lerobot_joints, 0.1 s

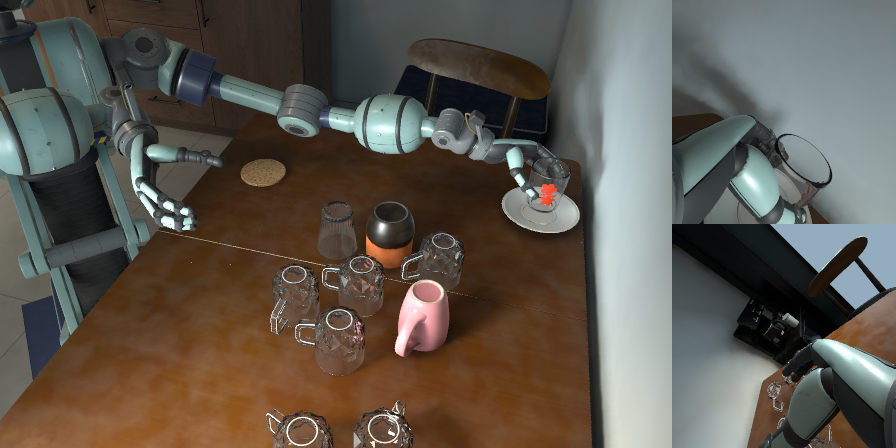R joints 103 -1 -92 99 -154 89 11, 576 188 247, 69 72 -13, 68 -69 -23, 85, tips 15 -3 124, 21 96 126, 4 96 125, -13 97 122. L joints 54 53 -6 37 20 -30 88, 653 826 74, 89 8 -44, 8 -100 -2, 58, tips 15 -7 124, 20 -80 125, 4 -80 125, -13 -78 122. Torso joints 185. Camera 1248 49 731, -68 36 -65, 47 88 -1
{"right_j1.pos": 103.5, "right_j2.pos": -0.7, "right_j3.pos": -92.2, "right_j4.pos": 99.4, "right_j5.pos": -153.8, "right_j6.pos": 89.1, "right_j7.pos": 10.8, "right_grip.pos": 88, "right_thumb_x.pos": 15.3, "right_thumb_y.pos": -3.3, "right_thumb_z.pos": 124.4, "right_index_x.pos": 21.1, "right_index_y.pos": 96.1, "right_index_z.pos": 125.6, "right_middle_x.pos": 4.0, "right_middle_y.pos": 96.4, "right_middle_z.pos": 125.2, "right_ring_x.pos": -12.6, "right_ring_y.pos": 97.0, "right_ring_z.pos": 121.9, "left_j1.pos": 53.9, "left_j2.pos": 52.6, "left_j3.pos": -5.8, "left_j4.pos": 36.6, "left_j5.pos": 19.9, "left_j6.pos": -29.8, "left_j7.pos": 87.6, "left_grip.pos": 60, "left_thumb_x.pos": 15.1, "left_thumb_y.pos": -7.3, "left_thumb_z.pos": 124.1, "left_index_x.pos": 20.5, "left_index_y.pos": -79.5, "left_index_z.pos": 125.2, "left_middle_x.pos": 4.0, "left_middle_y.pos": -80.1, "left_middle_z.pos": 125.4, "left_ring_x.pos": -12.8, "left_ring_y.pos": -77.7, "left_ring_z.pos": 121.5, "t1.pos": 184.7}

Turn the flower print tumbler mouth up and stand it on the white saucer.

{"right_j1.pos": 103.5, "right_j2.pos": -0.6, "right_j3.pos": -92.2, "right_j4.pos": 99.5, "right_j5.pos": -153.8, "right_j6.pos": 89.1, "right_j7.pos": 10.8, "right_grip.pos": 88, "right_thumb_x.pos": 15.3, "right_thumb_y.pos": -3.2, "right_thumb_z.pos": 124.5, "right_index_x.pos": 21.1, "right_index_y.pos": 95.6, "right_index_z.pos": 125.6, "right_middle_x.pos": 4.0, "right_middle_y.pos": 96.6, "right_middle_z.pos": 125.2, "right_ring_x.pos": -12.6, "right_ring_y.pos": 97.2, "right_ring_z.pos": 121.9, "left_j1.pos": 52.8, "left_j2.pos": 52.3, "left_j3.pos": -5.4, "left_j4.pos": 36.6, "left_j5.pos": 19.1, "left_j6.pos": -28.1, "left_j7.pos": 88.6, "left_grip.pos": 44, "left_thumb_x.pos": 16.3, "left_thumb_y.pos": -33.3, "left_thumb_z.pos": 121.1, "left_index_x.pos": 20.9, "left_index_y.pos": -65.7, "left_index_z.pos": 123.2, "left_middle_x.pos": 4.8, "left_middle_y.pos": -69.4, "left_middle_z.pos": 123.4, "left_ring_x.pos": -11.8, "left_ring_y.pos": -75.1, "left_ring_z.pos": 121.6, "t1.pos": 184.8}
